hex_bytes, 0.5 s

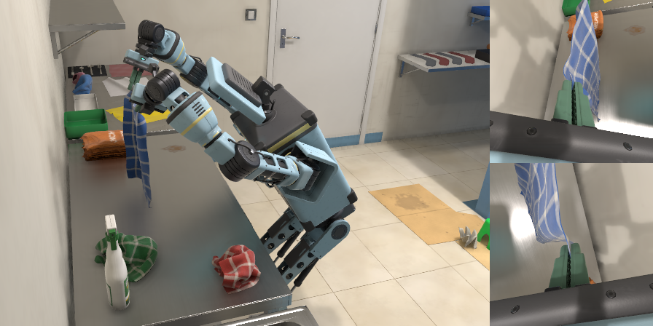R -380 576 1658, -31 87 -37, -88 -42 -24, 2. L -314 574 1454, -48 60 63, 87 42 26, 3. Base. Camera 1887, 2 46 89, 100 -3 0

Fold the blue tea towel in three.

7EC9A08EF5BE642755FFE7386568A79918639B7F4A800800800
